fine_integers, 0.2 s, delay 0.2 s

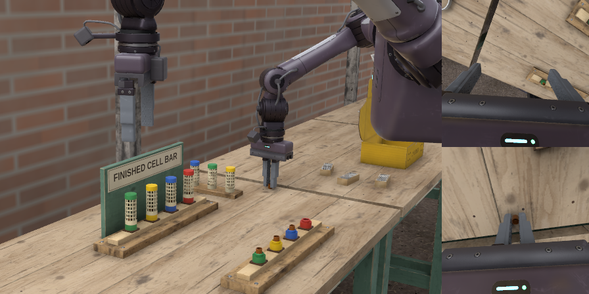R 357 -459 20, 0 0 -100, 89 -45 0, 11. L 539 279 323, 0 0 -100, 0 -100 0, 110. Base. Camera 269 1312 549, 12 -96 -24, -99 -13 2
35713,-45950,1981,-26735,-16442,-50,1104,53853,27854,32257,-31413,2,17,11000,0,0,0

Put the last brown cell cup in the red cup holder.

34926,-43097,5916,-26744,-16455,-69,941,53856,27855,32259,-31418,2,13,11000,4,10,4
